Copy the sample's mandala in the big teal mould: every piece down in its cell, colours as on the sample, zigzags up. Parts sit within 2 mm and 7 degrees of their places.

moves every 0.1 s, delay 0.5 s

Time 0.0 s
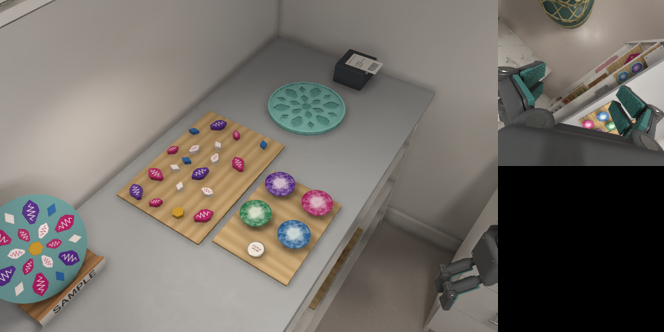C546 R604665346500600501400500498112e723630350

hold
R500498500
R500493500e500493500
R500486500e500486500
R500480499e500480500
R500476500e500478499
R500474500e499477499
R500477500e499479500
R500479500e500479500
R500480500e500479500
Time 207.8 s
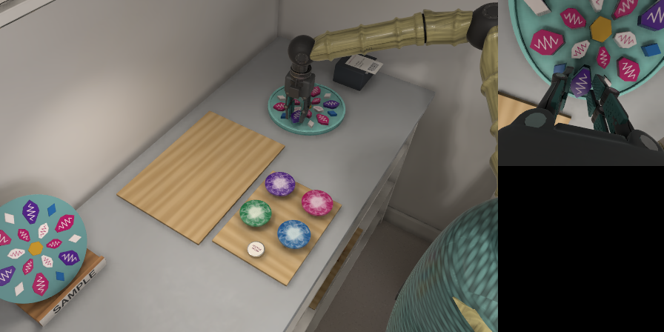C546 R545736540500600500591500460034e659646517

R500506499
R500505500
hold
hold
R500501500500501500510
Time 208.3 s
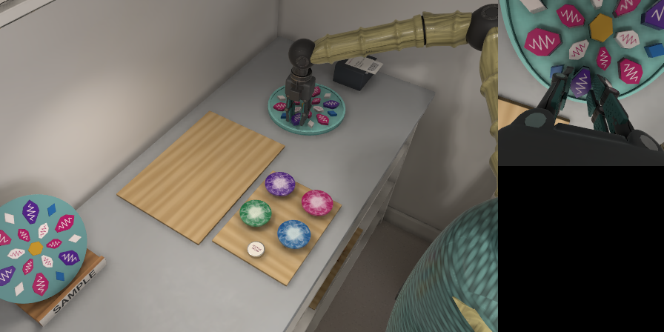C546 R546740540500600500592500460034e659647518

R500501500500501500506
hold
hold
R500498499
R500495499
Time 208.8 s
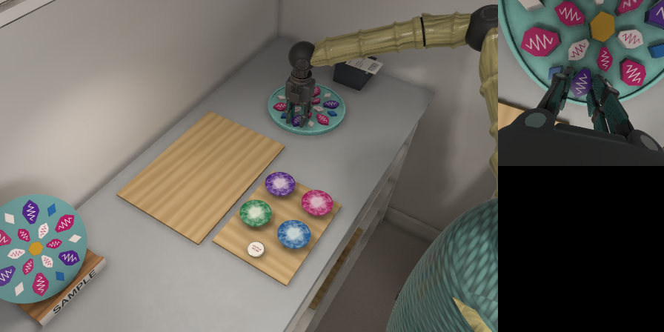C546 R546741540500600500591500460034e659648518

R500489499
R500480501
R500472504
R502466512
R505461521500499499540
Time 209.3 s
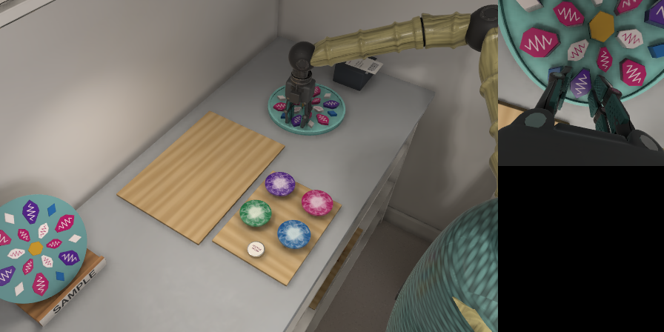C546 R546741540500600500591500459040e659648518

R507462528500500500540
R508464533500500500540
R509468536500500500540
R509470536500500499531
R509474534
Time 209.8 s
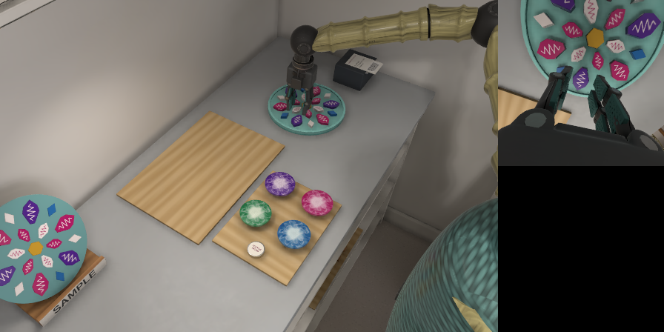C546 R547728544500600500591500459040e661644516

R507477530e495499500
R506482524501500500500
R505486519
R503490512
R501493507
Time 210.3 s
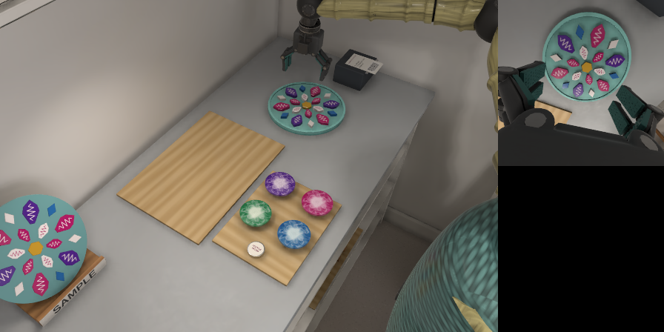C546 R551710563500600500591500459112e661640515

hold
hold
hold
R500499499
hold
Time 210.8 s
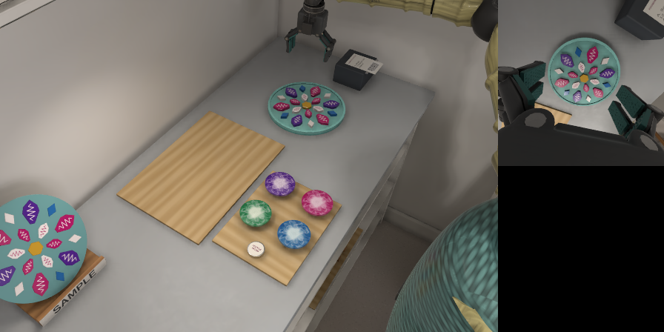C546 R554702573500600500591500459112e659639515

hold
hold
hold
hold
hold
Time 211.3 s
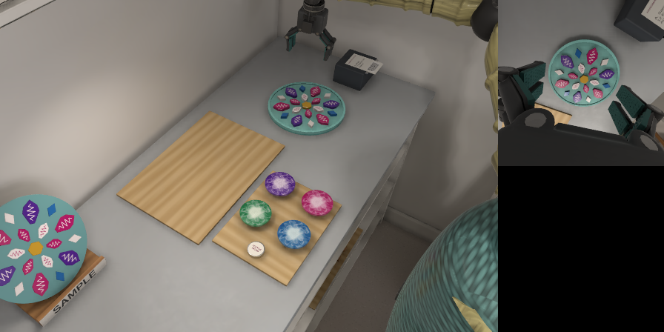C546 R554701574500600500591500459112e659639515

hold
hold
hold
hold
hold
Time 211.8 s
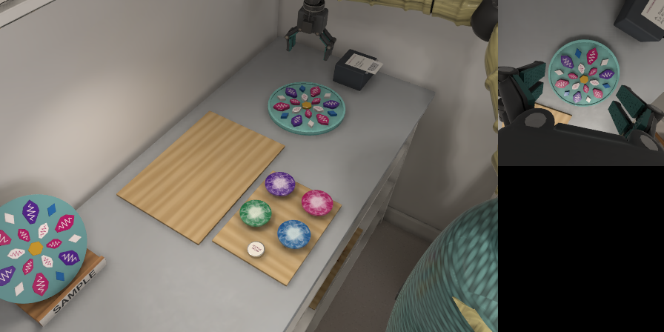C546 R554702574500600500591500459112e659639515

done
